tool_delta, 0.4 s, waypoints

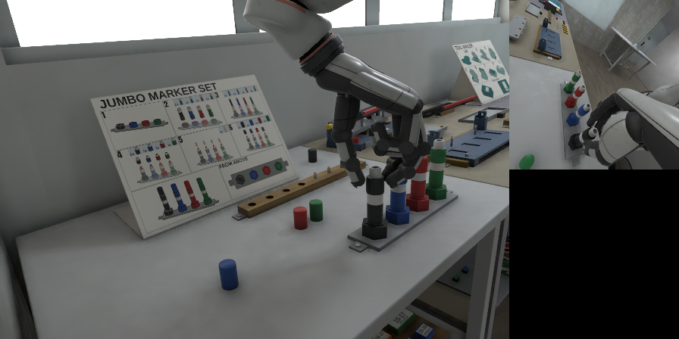R 172 201 521, -1 100 -2, 100 1 -3, 29, tips 21 41 177, 33 92 178, 9 92 178, -14 57 93, -31 56 84. Base. Camera 1167, -3 32 95, 100 10 0

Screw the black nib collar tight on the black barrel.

R498501499498501399499t500501499m500500500r500500500l501499500 B500500500
